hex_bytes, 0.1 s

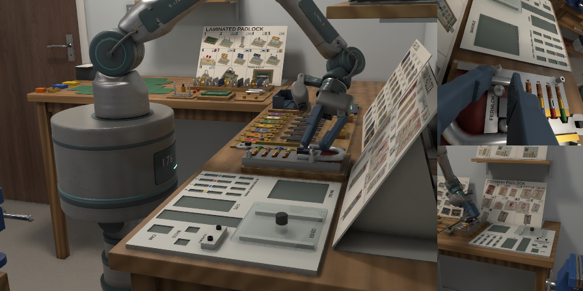R 207 350 1180, -47 66 -59, -85 -16 50, 27. Base. Camera 423, -1 29 96, 100 3 0

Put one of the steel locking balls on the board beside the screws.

7E3805821800800800B1B800800800
